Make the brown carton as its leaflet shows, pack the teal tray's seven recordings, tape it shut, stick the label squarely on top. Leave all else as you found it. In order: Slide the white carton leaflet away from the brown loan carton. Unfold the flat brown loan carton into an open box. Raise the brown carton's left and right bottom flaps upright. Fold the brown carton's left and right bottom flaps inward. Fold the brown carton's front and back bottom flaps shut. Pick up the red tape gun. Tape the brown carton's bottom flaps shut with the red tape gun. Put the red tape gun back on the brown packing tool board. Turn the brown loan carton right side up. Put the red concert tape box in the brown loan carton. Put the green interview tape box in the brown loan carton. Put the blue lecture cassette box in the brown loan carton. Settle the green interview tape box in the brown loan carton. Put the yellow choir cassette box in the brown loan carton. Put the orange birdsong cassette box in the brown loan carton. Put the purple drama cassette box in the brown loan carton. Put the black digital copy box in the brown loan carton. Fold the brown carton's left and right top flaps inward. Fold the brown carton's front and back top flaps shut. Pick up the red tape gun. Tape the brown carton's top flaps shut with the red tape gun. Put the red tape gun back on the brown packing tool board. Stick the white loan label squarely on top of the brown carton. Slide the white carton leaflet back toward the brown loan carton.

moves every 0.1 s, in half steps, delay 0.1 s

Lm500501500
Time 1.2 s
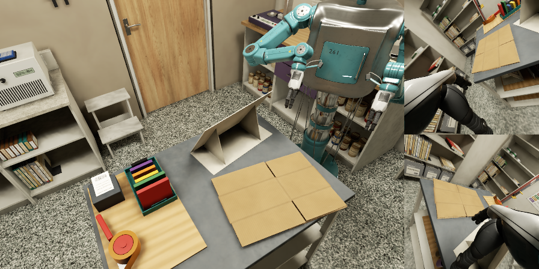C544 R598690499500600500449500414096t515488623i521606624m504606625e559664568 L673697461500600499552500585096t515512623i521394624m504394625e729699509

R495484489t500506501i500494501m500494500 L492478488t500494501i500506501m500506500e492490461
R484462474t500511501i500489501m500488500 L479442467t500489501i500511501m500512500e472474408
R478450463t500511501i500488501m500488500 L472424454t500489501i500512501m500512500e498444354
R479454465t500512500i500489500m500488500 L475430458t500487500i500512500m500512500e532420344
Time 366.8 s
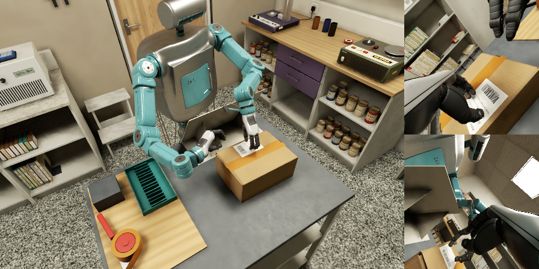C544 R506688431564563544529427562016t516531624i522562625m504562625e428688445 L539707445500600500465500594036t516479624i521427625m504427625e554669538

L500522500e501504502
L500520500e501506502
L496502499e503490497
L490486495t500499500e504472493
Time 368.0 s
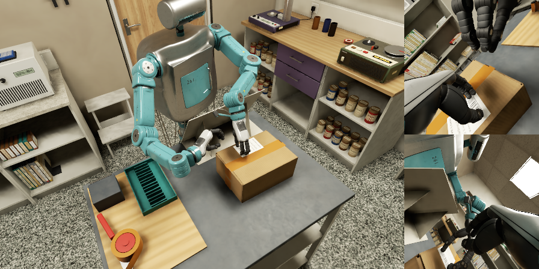C544 R505687432565563544529427561016t516531624i522562625m504562625e426688445 L529709440500600500465500594035t514479624i521428625m504427625e549659531

Lm500501500
Li501499500
L501520502t502500501
R496478495 L501502502
R486438488 L503470503e510472499
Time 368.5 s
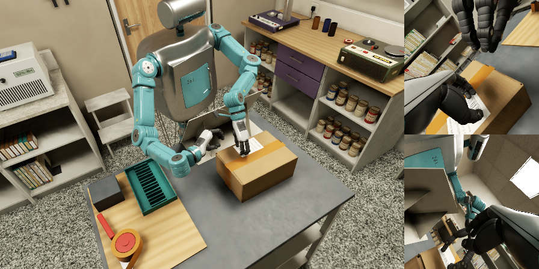C544 R505687432564563544529427561016t516531624i522562625m504562625e426688445 L529709440500600500465500594036t514479624i521428625m504427625e548659530

R478406484 L507436504e520446502
R473394487501502502500 L513414509
R474404491507506508500t500494500i500507500m500507500 L521416513t500500499e524444510
R477426494517516520500t500491500i500509500m500510500 L529420514e526440515
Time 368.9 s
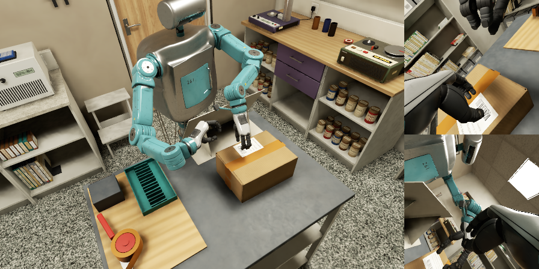C544 R501671429564563544530427561016t516531624i522562625m504562625e424682441 L530698441500600500465500594036t516479625i522427625m504428625e551651531

R484454501523524528500 L537424518e526444517
R487480506526528532500 L537424520t499500500e525454522
R490498507527528534500 L538426522
R492504507527528534500 L538426522
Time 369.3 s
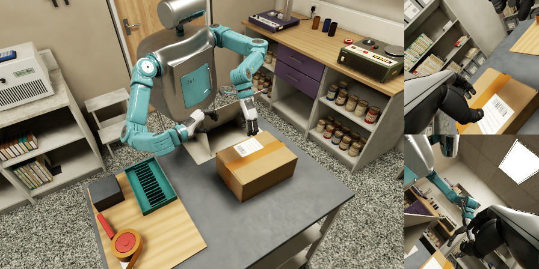C544 R497660429559568544552427544033t515523624i522571625m504571625e416678439 L537682444500600500465500594036t516479624i522427625m504428625e557640535

R492504507527530534500 L540430528501498504500t500499500i499500500
R492502507527530534500 L543436537500496508500t500494500i499503500m500502500
R492502507527530534500e446472502 L544448549500492515500t500499500i500501500m500501500
R492504509527528534500e448466501 L546464561500488521500t500494499i500504500m500502500
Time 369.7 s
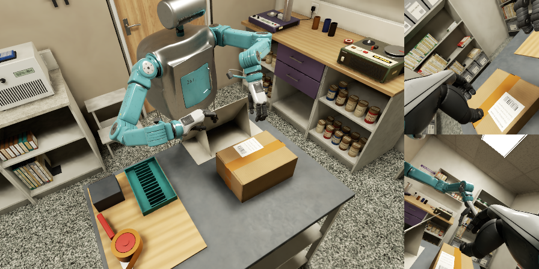C544 R495661430551573546575436517034t515522624i522571625m504572625e405676440 L545667450497600500464499593033t515477624i521428625m504428625e562634540

R492504509527528534500 L545480572502484527500t500502500i500499500m500499500
R492502507527528534500 L542494577501482531500i500499500m500499500e552514574
R492504507527530534500 L539502580501482531500e547516580
R492502507527530534500 L539506580502482533500
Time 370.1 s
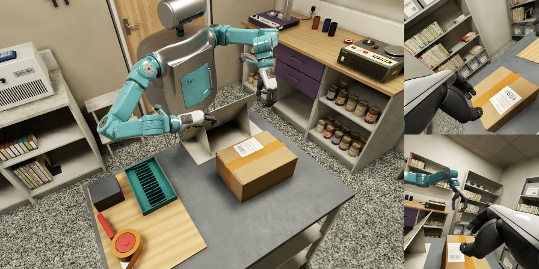C544 R493662432543575551589456490034t515522624i522571625m504572625e396668440 L553662464479598498455492589031t515476624i521429625m504429625e573635554

R492502507527530534500 L537504581502482533500
R492506507527528534500 L539510580502482533500
R491504505527528534500 L538506578502482533500
R491504505527530536500 L539506580502482533500
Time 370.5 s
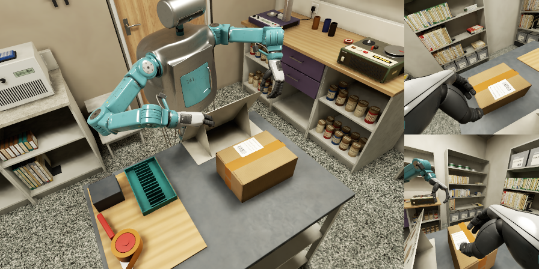C544 R491662434536574557592483464034t515522624i522571625m504572625e391659441 L560663481458591494447481583033t515477624i521428625m504428625e581641571

R490502507527530536500 L537506581502482533500
R490504507527530534500 L537506581502480533500
R492504507527528534500 L537506581502482533500
R491504505527528534500 L537506581502482533500
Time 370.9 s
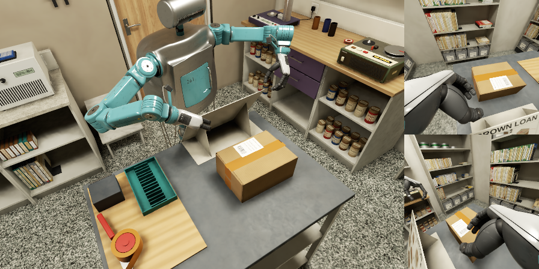C544 R489663436531570564583514445034t515522624i522571625m504572625e390655440 L568664497439578488442467575033t515477624i521428625m504428625e584646589

R492504507527528534500 L537508581500482534500
R490506507527530536500 L535508581500482534500e487506588
R491504505521524527500 L528506565501486525500
R496502501510512514500 L514502533502492512500
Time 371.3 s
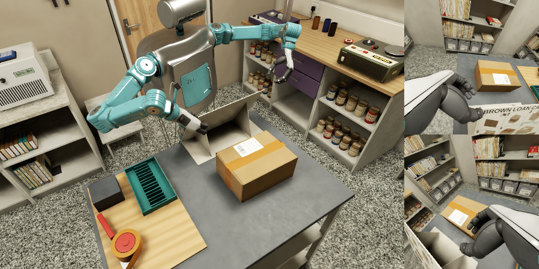C544 R487664437529564572563544436034t515522624i522571625m504572625e394654438 L575665514425562478442453567033t515477624i521428625m504428625e582649608

L502500508501498504500
hold
hold
hold
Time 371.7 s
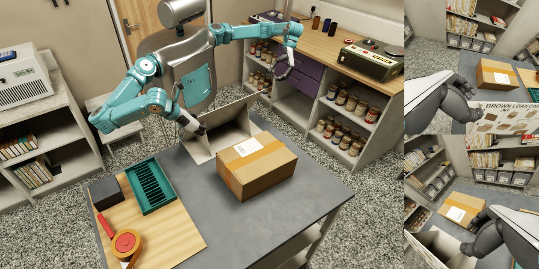C544 R486664437529562573557550435034t515522624i522571625m504572625e395654437 L576665518422558476443450565033t515477624i521428625m504428625e581649612

hold
R499500502
hold
hold
hold
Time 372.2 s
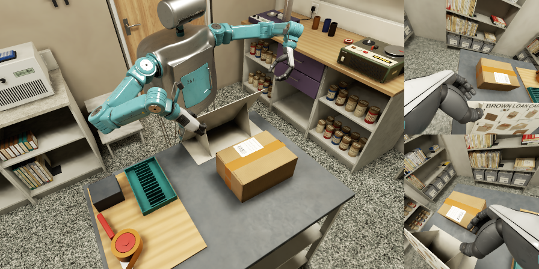C544 R486664438529562573557550435034t515522624i522571625m504572625e395654437 L576665518422558476443450565033t515477624i521428625m504428625e581649612

R500500500 B499500499
B497506489
L500500500 B492517472
R501498504 B488528456
B485533447
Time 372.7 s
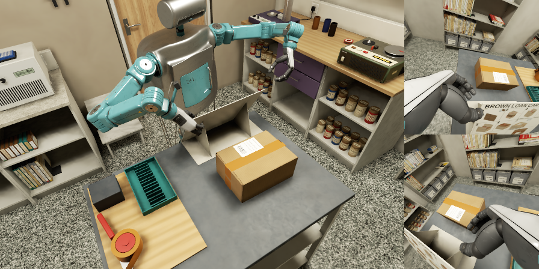C544 R482664439531562572554550433034t515522624i522571625m504572625e391654443 L575665516421558479445449567033t515477624i521428625m504428625e584649610

B486532449
B489525460
B494514478
hold
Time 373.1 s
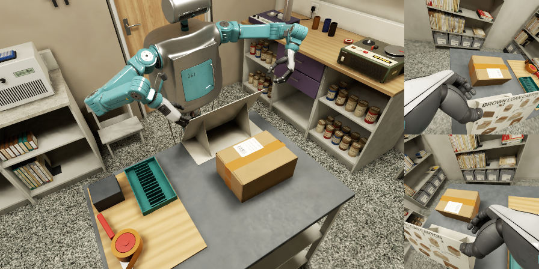C544 R471664452542562566544550425034t515522624i522571625m504572625e381654467 L574665514419558491456450574033t515477624i521428625m504428625e596649605

hold
hold
hold
hold
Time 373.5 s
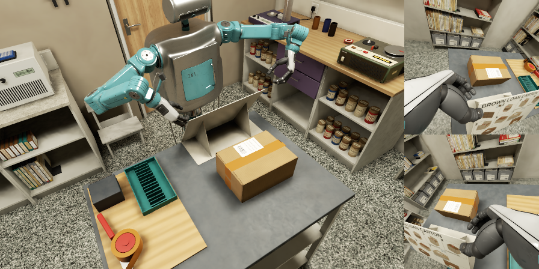C544 R470664452542562566543550425034t515522624i522571625m504572625e380654469 L574665513419558492456449574033t515477624i521428625m504428625e597649604

hold
hold
R504528505 L491528497
R509556510 L484556494
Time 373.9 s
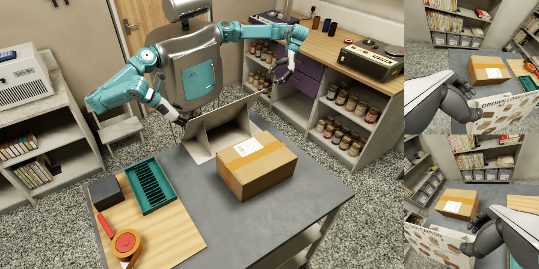C544 R470664452542562566543550425034t515522624i522571625m504572625e380654469 L574665513419558491456450574033t515477624i521428625m504428625e597649604

R512572513 L481570493
R513568515 L479566492
R515556523 L469554493
R520544532500500500500 L459540496
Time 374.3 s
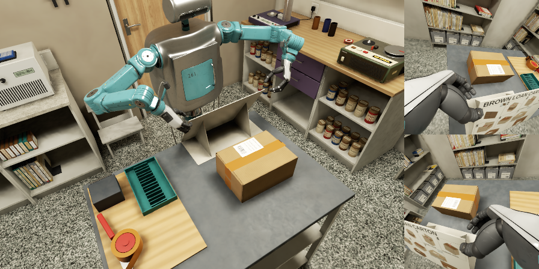C544 R472677455542562566543550425034t515522624i522571625m504572625e378657471 L570677512419558492456449574033t515477624i521428625m504428625e596654606

R524536539 L455534495
R522532537 L457530496
R513522523 L472520498
L489508499
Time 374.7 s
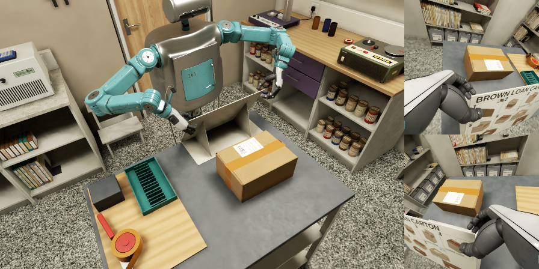C544 R477685462542562566543550425034t515522624i522571625m504572625e378659472 L561685511419558492456450575033t515477624i521428625m504428625e596657605

hold
Rt500502500i500499500m500498500 Lt500498500i500502500m500502500
Rt500504500i500496500m500496500 L500498500t500496500i500504500m500505500
Rt500504500 Lt500496500i500504500
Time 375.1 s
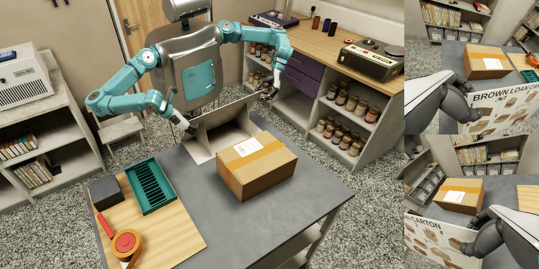C544 R477686463542562566543550425032t515523624i522570625m504571625e378660472 L560686510419558492456449575031t515476624i521430625m504429625e596657605

Rt500504500i500496500m500496500 L500498500500502500500t500496500i500504500m500505500
Rt500503500i500496500m500496500 L500500500t500497500i500504500m500505500
Rt500503500m500496500 Lt500497500i500504500m500505500
Rt499503500i500496500m500496500 Lt500497500i500504500m500505500
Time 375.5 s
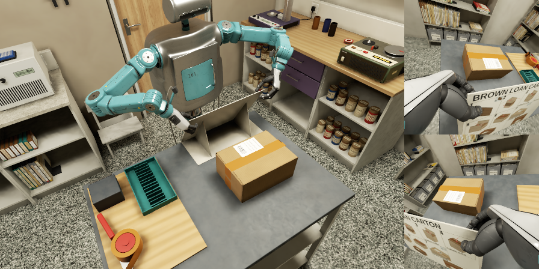C544 R477686463542562566543550425022t516528624i522565625m504565625e378660472 L560686510419558492457449575021t515472624i521435625m504436625e596657605

Rt499503500i500496500m500496500 Lt500496500i500504500m500505500
Rt500503500i500496500m500496500 Li500504500m500505500
Rt500503500i500496500m500496500 Lt500496500i500505500m500505500
Rt500504500i500496500m500496500 Lt500496500i500505500m500505500
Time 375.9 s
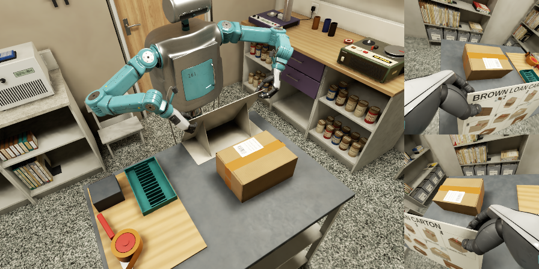C544 R477686463542562566543550425014t515531624i522560625m504560625e378660472 L560686511419558492457449575011t515468624i521440625m504442625e596657605

Ri500496500m500496500 Lt500496500i500505500m500505500
Rt500504500i500496500m500496500 Lt500496500i500505500m500501500
Rt500504500i500496500m500496500 Lt499496500i500505500
Rt500502500i500496500m500496500 Lt499496500i500505500
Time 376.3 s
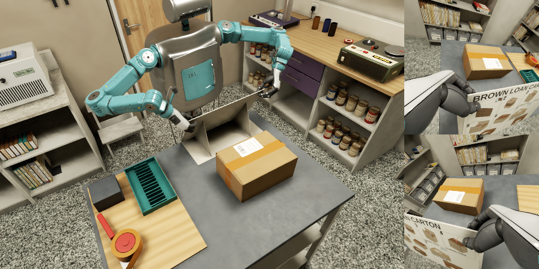C544 R477686463542562566543550425006t515535624i522556625m504555625e378660472 L560686511419558492457449575002t516463624i521446626m504446626e596657605

Rt500499500i500495500m500496500 Lt499500500i500501500m500501500
Rt500506498i499498498m500500499 Lt501491497i499507497m500504498
Rt501515495i499493496m500498498 Lt502482492i499513493m501507496
Rt503524491i499488494m500495497 Lt503475489i499517492m501509496
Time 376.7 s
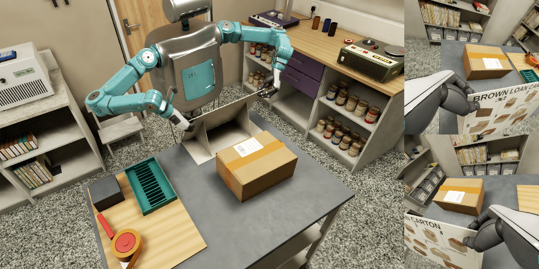C544 R477686463542562566543550425000t515537624i521552625m504553624e378660472 L560686510419558492457449575000t515461624i521448626m504447625e596657605

Rt502523490i499486493m500494496
R500500500m500493496
Ri496485493m501492496
Ri495486494m501493497
Rt501522490
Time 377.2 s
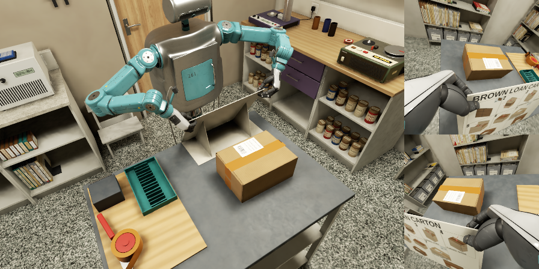C544 R477686463542562566543550425000t516539623i525551624m504552624e378660472 L560686510419558492457450575000t515461624i517449625m505448625e596657605

hold
hold
Ri503485493
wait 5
R505492494500498500500 L502494499t503476489i503517492
R512484490500496500500 L504488499500498500500
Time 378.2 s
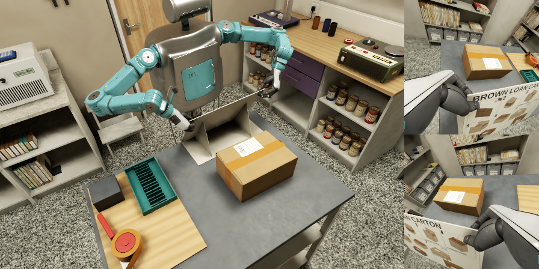C544 R477686463542562566543550425000t515539623i517551624m504552624e378660472 L560686511419558492457450575000t515461624i517449625m505448625e596657605

R525486478500494500500t501522491i502484493m500492496 L512486498500494500500
R536494473500492500500 L522492497500490500500
R543498468500490500500i500486493 L527496494500488500500
R542500466500490500500t501523490i496490495 L529500493500486500500
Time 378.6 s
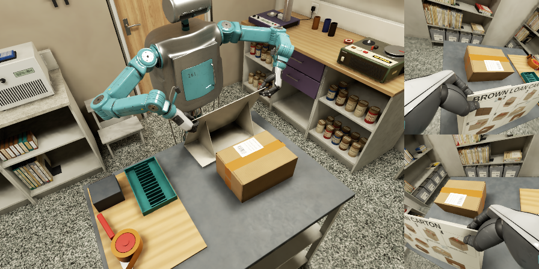C544 R482684459539562568546550427000t515539624i524550625m504552624e385663468 L562684510419558489454450573000t515461624i517449625m505448625e596656606

R542500466500490500500 L525502494500488500500
R537502470500492500500i499487494 L520506498500492500500
R525508478500494500500 L512510498
R510516491t502517493i499490495m501494497 L504512501t502482493i502514494m500506497
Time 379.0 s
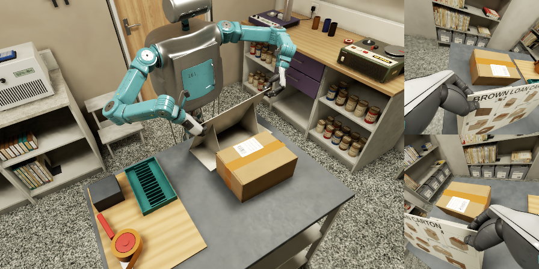C544 R490684452534562571551551431000t514539624i521551625m503552624e398667463 L567684508420558483449450570000t515461624i517449625m505448625e596656607

Rt501506498i501496498m500498499 Lt500494498i501504498m500502499
R498504499t500499500i501500500m500501500 Lt500501500i499500500m500499500
Rt500499500i501501500m500502500 L500500500t500501500i499499500m500498500
Rt500499500i500502500m500502500 Lt500502500i499499500m500498500
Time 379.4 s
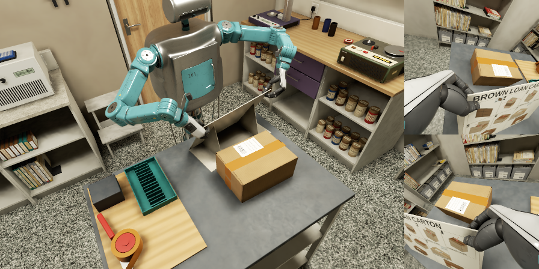C544 R491686451534562571552551431000t514538624i521552625m503553624e399668463 L567686509420558482448450569000t515462624i518447625m505447625e596656607

Rt500498500i500503500m500503500 Lt500502500i500498500m500498500
Rt500495499i500507500m500507500 Lt500505500i500494500m500493500
Rt500488500i500512501m500512501 Lt500510500i501487500m500490500
Rt500490501i500512501m500511501 Lt500510500i501488500m500489500
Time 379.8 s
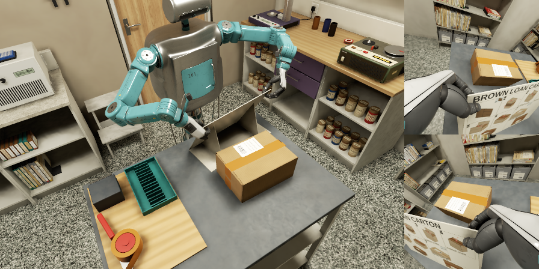C544 R491686451534562571552551431007t514535624i522556625m504557624e399668463 L568686508420558482448450569006t515465624i517445625m504444625e596656607

Rt501494501 Li502491500m500492500
hold
Rm501501500 Li503498500
hold
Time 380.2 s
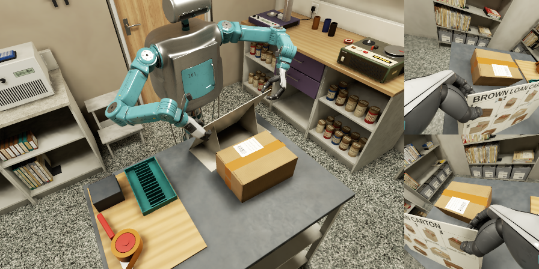C544 R491686451534562571552551431028t515525625i522568626m504568625e399668463 L568686508420558482448450569027t515475624i519432625m504432625e596656607

hold
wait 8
R492484481 L521484506
R482466462t500498500i500502500m500502500 L543468510t500503500i500497500m500497500
R477454453t500494500i500507500m500507500 L554458513t500506500i500494500m500494500
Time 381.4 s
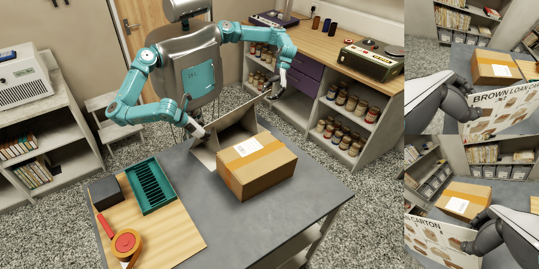C544 R491685450533562571552551431028t515525625i522568626m504568625e400668463 L569685509420558483448450569028t515475624i521431625m504432625e596656607

R475452458 L553454517
R470438463 L549442525
R465424469 L545428532e502468514
R462418472 L542422535
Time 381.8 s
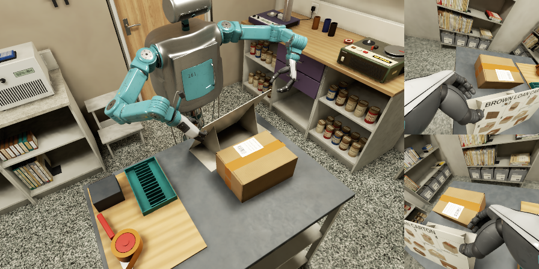C544 R485674441534562571552551431040t515520625i522574626m504574625e401662461 L580675512420558482448450569039t514480624i521426625m504426625e596653609

R464422477 L538424535
R477450486 L523452522
hold
hold
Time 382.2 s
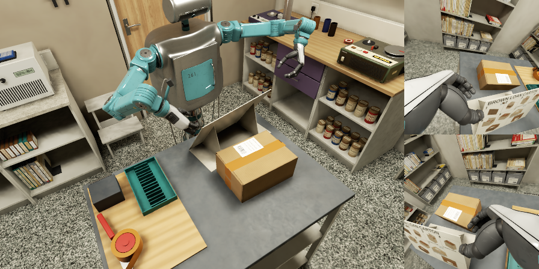C544 R479659436534562571552550431040t515519625i522575626m504575625e402656459 L587661519420558482448450569040t514481624i521426625m504426625e596647611

R502500499 L499500498
hold
R500500500
hold
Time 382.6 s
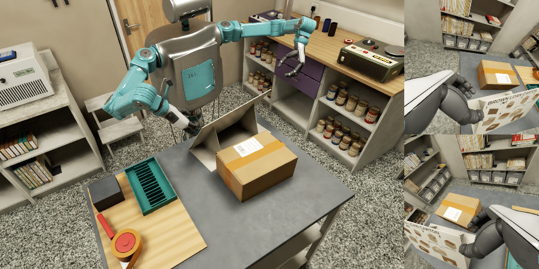C544 R479659436534562571552551431040t515519625i522575626m504575625e402655459 L587661519420558482448450569040t514481624i521426625m504426625e596647611

hold
hold
hold
hold
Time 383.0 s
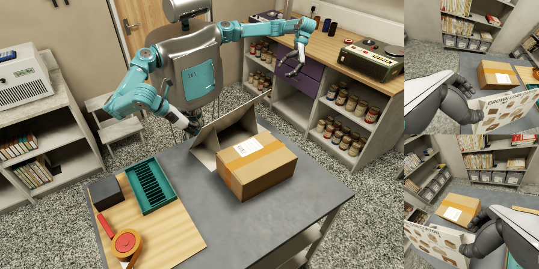C544 R479659436534562571552551431040t515519625i522575626m504575625e402655459 L587661519420558482448450569040t514481624i521426625m504426625e596647611

hold
hold
hold
hold
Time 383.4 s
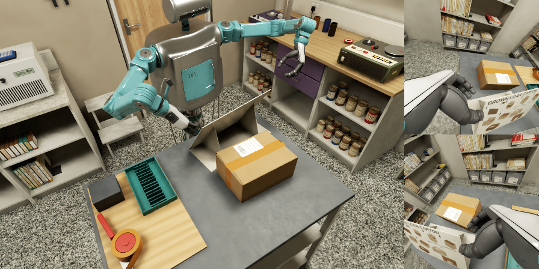C544 R479659436534562571552551431040t515519625i522575626m504575625e402655459 L587661519420558482448450569040t514481624i521426625m504426625e596647611

done
